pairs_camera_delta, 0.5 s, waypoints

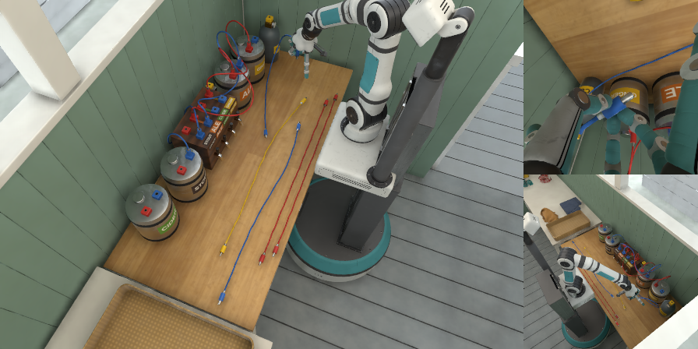R 161 -540 1639, -18 16 97, -98 -9 -16, 14, tips 0 -11 145, 117 -38 125, 7 16 145, -7 16 143, -101 -32 140. Base. Camera 1395, 0 -51 -86

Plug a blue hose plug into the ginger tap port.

position x=-60 y=-99 z=-69 rotation rx=+28.1 ry=-10.0 rz=-28.0 grip=-1 thumb thumb_x=+0 thumb_y=+33 thumb_z=-28 index index_x=+1 index_y=+0 index_z=-1 middle middle_x=-12 middle_y=-27 middle_z=-19 ring ring_x=+9 ring_y=-25 ring_z=-17 little little_x=+0 little_y=+0 little_z=+0 | base forward=+0 left=-1 turn_left=+0.0
